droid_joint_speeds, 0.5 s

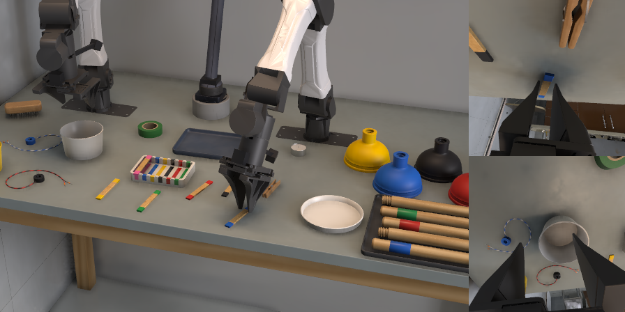R joints 11 -1 108 76 90 12, 266 -249 115, -5 -1 -100, 1 100 -1, 75. L joints 10 16 114 21 87 -6, 454 226 16, 48 -14 -87, 30 96 0, 22. Camera 1811 597 890, -85 -25 -47, -28 96 0

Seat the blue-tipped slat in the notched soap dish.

[0.00, 0.00, 0.00, 0.00, 0.00, 0.00, 0.00, 0.00, 0.01, 0.01, -0.02, -0.01, 0.00, 0.86]
